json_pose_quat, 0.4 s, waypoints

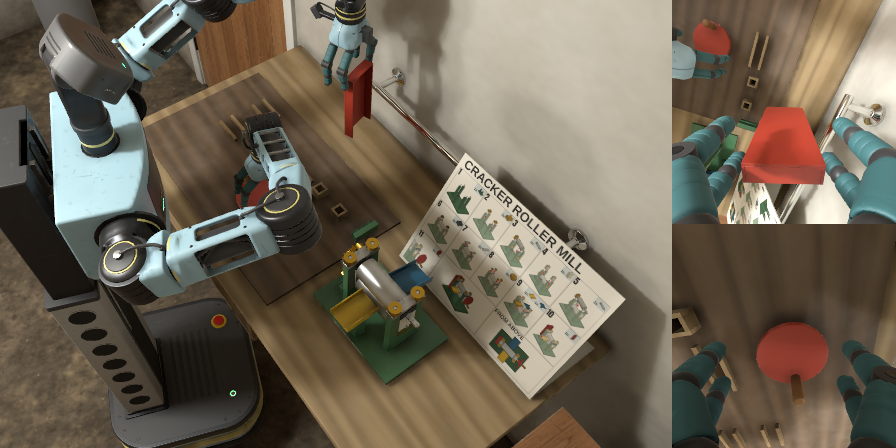R 340 77 915, -6 13 -99, -98 -20 3, 102, tips 18 -59 131, 19 59 131, -19 59 131, -19 -60 131. L 558 135 1169, 0 0 -100, 77 63 0, 86, tips 19 51 131, 19 -51 131, -19 -43 131, -19 43 131. Base. Camera 251 -876 2119, 15 55 -82, 96 -27 -1
{"right": {"position": [0.340, 0.077, 0.915], "rotation": [0.033, -0.773, 0.630, 0.065], "gripper": 0.102, "thumb": [0.018, -0.059, 0.131], "index": [0.019, 0.059, 0.131], "middle": [-0.019, 0.059, 0.131], "ring": [-0.019, -0.060, 0.131]}, "left": {"position": [0.558, 0.135, 1.169], "rotation": [0.001, -0.427, -0.904, 0.000], "gripper": 0.086, "thumb": [0.019, 0.051, 0.131], "index": [0.019, -0.051, 0.131], "middle": [-0.019, -0.043, 0.131], "ring": [-0.019, 0.043, 0.131]}, "base": [0.000, 0.000, 0.000]}

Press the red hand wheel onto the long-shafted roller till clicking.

{"right": {"position": [0.320, 0.104, 0.891], "rotation": [0.050, -0.808, 0.583, 0.070], "thumb": [0.018, -0.058, 0.131]}, "left": {"thumb": [0.019, 0.050, 0.131], "middle": [-0.019, -0.036, 0.131], "ring": [-0.019, 0.037, 0.131]}}
